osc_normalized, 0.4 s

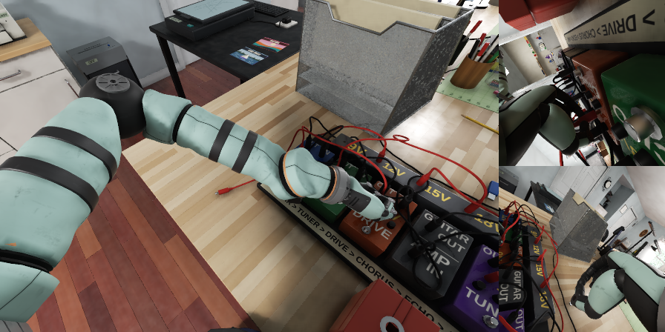R 431 -351 203, 20 17 -96, 95 21 23, 0, tips 14 34 90, 16 44 91, 6 37 57. L 478 -139 86, 70 -56 -44, 64 77 3, 0, tips 13 -30 90, 15 -48 92, 5 -38 52. Base. Head 16 38. Camera 194 22 479, 59 22 -78, 27 -96 -7

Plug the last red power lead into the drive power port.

[0.000, 0.000, 0.000, 0.000, 0.000, 0.000, 1.00, 0.000, 0.000, 0.000, 0.000, 0.000, 0.000, 0.000, 0.000, 0.000, -0.003, 0.010, -0.016, 0.000, 0.000, 0.000, 1.00, 0.000, 0.000, 0.000, 0.000, 0.000, 0.000, 0.000, 0.000, 0.000, 0.000, 0.000, 0.000, 0.000, 0.000]
